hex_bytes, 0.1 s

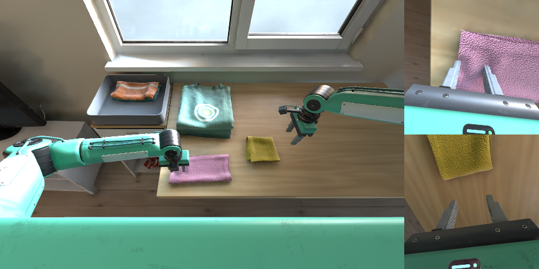R 378 592 415, 0 100 1, -1 -1 100, 55. L -106 688 308, 1 100 1, 100 -1 6, 42. Base. Head 0 54. Camera 1455, 0 81 58, 100 0 0

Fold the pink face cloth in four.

8008008008008008007F380080D7F87F97FF805B09800800800800800
